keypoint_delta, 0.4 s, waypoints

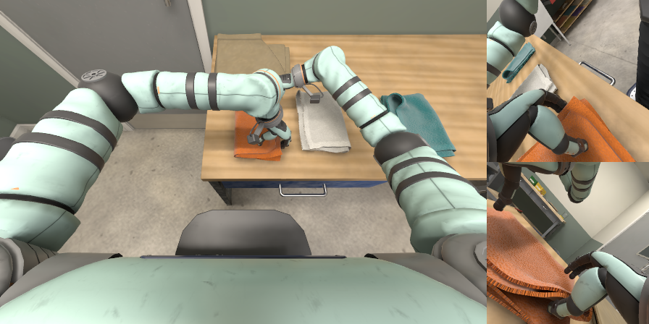R 69 442 402, -39 92 0, -92 -39 0, 52, tips 13 7 105, 18 71 105, 3 71 105. L 83 444 233, -25 97 0, -97 -25 0, 51, tips 12 -7 104, 18 -72 105, 3 -71 105. Base. Head 0 57. Camera 1285, 0 93 37, 100 0 0

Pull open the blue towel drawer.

R522499498508501500499500507t500500500i500500500m500500500 L520493501502504493512501500t500501500i500500500m500500500 B500500500 E499500
